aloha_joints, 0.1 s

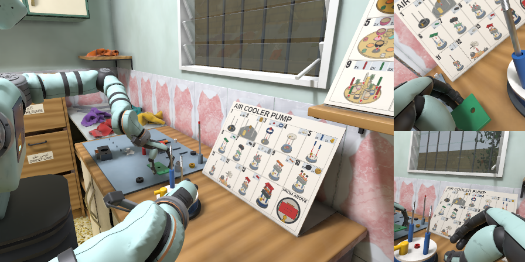R joints -19 64 26 117 141 -54 -3, 379 -345 163, 13 74 -66, 90 19 39, 12, tips 13 27 104, 18 52 106, 4 52 105. L joints 96 35 -94 111 70 -85 142, 472 -23 68, 1 -19 -98, -100 -7 0, 43, tips 13 -11 104, 18 -66 105, 3 -67 105. Torso joints 248. Base. Camera 203 -765 464, 45 83 -32, 88 -48 -1
[1.674, 0.608, -1.634, 1.932, 1.223, -1.479, 2.479, 0.53, 0.013, -0.011, 0.104, 0.018, -0.066, 0.105, 0.003, -0.067, 0.105, -0.329, 1.121, 0.450, 2.034, 2.462, -0.943, -0.059, 0.15, 0.013, 0.027, 0.104, 0.018, 0.052, 0.106, 0.004, 0.052, 0.105, 0.248, 0.000, 0.000, 0.000]

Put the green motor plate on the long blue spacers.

[1.776, 0.641, -1.581, 1.954, 1.372, -1.512, 2.448, 0.35, 0.014, -0.028, 0.101, 0.017, -0.055, 0.104, 0.003, -0.061, 0.104, -0.328, 1.120, 0.448, 2.033, 2.461, -0.943, -0.060, 0.15, 0.012, 0.027, 0.104, 0.018, 0.051, 0.105, 0.004, 0.052, 0.105, 0.248, 0.000, 0.000, 0.000]
